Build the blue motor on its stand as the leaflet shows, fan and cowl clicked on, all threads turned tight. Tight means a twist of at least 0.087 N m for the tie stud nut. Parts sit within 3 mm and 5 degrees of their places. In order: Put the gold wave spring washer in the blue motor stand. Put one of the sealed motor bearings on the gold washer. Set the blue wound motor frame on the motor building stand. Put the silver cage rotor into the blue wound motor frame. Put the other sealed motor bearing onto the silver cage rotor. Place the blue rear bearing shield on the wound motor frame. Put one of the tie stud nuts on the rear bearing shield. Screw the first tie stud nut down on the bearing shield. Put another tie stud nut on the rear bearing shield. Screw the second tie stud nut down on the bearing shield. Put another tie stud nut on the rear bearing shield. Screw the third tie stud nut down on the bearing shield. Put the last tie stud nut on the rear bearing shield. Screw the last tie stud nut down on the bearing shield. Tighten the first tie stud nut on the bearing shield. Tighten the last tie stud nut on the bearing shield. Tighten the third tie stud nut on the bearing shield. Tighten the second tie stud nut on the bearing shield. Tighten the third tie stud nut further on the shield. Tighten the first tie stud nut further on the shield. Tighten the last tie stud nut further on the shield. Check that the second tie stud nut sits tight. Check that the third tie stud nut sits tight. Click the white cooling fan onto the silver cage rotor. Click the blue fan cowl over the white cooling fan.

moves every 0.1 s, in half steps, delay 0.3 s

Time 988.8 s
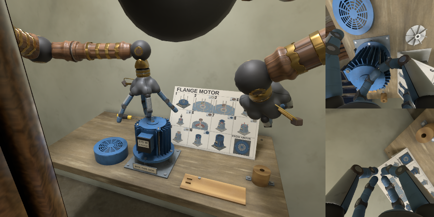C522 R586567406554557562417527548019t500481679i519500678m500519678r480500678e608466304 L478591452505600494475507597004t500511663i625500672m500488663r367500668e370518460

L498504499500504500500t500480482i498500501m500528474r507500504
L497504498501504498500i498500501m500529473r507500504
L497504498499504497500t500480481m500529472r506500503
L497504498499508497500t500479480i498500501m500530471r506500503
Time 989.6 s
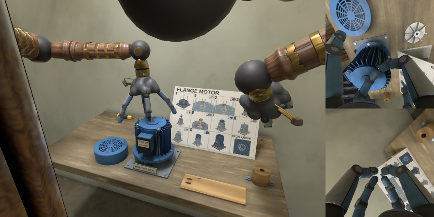C522 R586567406554557562417527548019t500481679i519500678m500519678r480500678e608466304 L478591452506600494482507598003t500511663i621500675m500488663r378500674e369518460

L498504499502530494500t500477477i497500501m501533467r503500501
L498506499501526496500
Li498500501m502534465r502500501
L498504499501506498500
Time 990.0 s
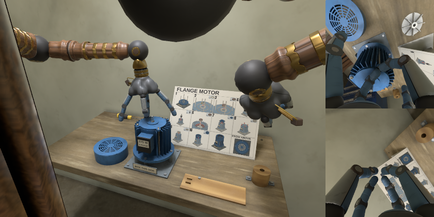C522 R586567406554557562417527548019t500481679i519500678m500519678r480500678e608466304 L477591452509599494503506600004t500511663i619500676m499488663r381500676e367517460

hold
hold
hold
hold
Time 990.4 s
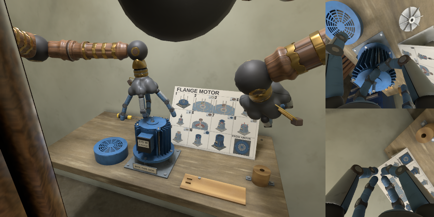C522 R586567406554557562417527548019t500481679i519500678m500519678r480500678e608466304 L478591452510599493512506599003t500511663i617500677m500488663r383500677e367517460

L497506501499512497500
L497506501501524496500i499500500m500533466r501500500
L497506501501528496500
L497506501499526494500e497494501
